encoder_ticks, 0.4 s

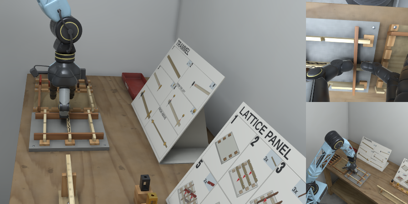R joints 48 30 23 125 -26 29 -78, 516 -249 18, -1 -1 -100, 29 96 -2, 16, tips 0 -21 158, 30 122 159, 0 18 160, -30 124 157. Torso joints 490. Camera 115 -1386 569, 51 78 -38, 86 -50 11
2593,2391,2312,3472,1754,2380,1161,16,0,-21,158,30,122,159,0,18,160,-30,124,157,490

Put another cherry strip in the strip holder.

2593,2390,2312,3473,1753,2379,1162,8,0,-16,158,30,124,157,0,14,160,-30,124,157,490
